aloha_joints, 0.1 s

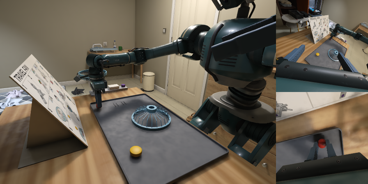R joints 70 32 -68 68 -110 93 27, 573 -234 35, 0 0 -100, 9 -100 0, 26. L joints 32 54 19 117 -75 90 -9, 412 286 348, 51 -74 -44, -79 -60 9, 110. Torso joints 325. Base. Camera 632 473 362, -33 -87 -36, -94 35 2
[0.552, 0.949, 0.330, 2.047, -1.314, 1.567, -0.160, 1.00, 1.215, 0.558, -1.183, 1.186, -1.920, 1.629, 0.463, 0.24, 0.325, 0.000, 0.000, 0.000]

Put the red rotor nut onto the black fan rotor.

[0.552, 0.949, 0.331, 2.047, -1.314, 1.568, -0.160, 1.00, 1.270, 0.582, -1.168, 1.209, -1.888, 1.692, 0.410, 0.19, 0.325, 0.000, 0.000, 0.000]
